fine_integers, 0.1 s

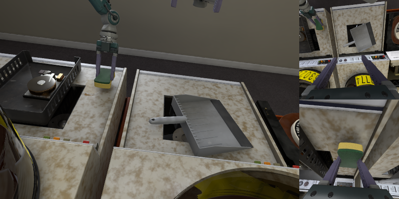R 144 -318 43, 53 -1 -85, 2 100 0, 48. L 344 -56 410, 0 0 -100, 0 100 0, 80. Camera 797 -133 521, -75 1 -66, -7 99 10
14435,-31805,4319,236,25809,-122,4752,34435,-5589,40994,-5,-31414,-7,8000

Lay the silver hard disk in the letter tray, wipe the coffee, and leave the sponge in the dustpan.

15429,-29724,7518,215,25789,-90,4602,34442,-5606,41003,-3,-31416,1,8000
